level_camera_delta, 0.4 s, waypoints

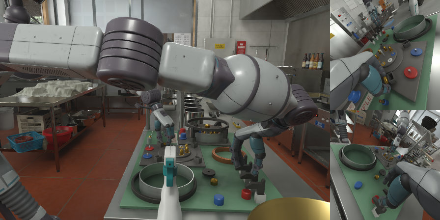R 266 338 686, -1 100 2, -46 -2 89, 45, tips 21 25 154, 30 91 155, 6 91 155. L 0 422 1118, 1 100 -2, -73 2 68, 16, tips 21 -33 154, 23 -84 155, 9 -55 93. Camera 466, 0 22 97, 100 -1 0

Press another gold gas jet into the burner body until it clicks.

R500500500500500500501t500499500i500500500m500500500 L500500500500500500493t500496500i501507500m500500499
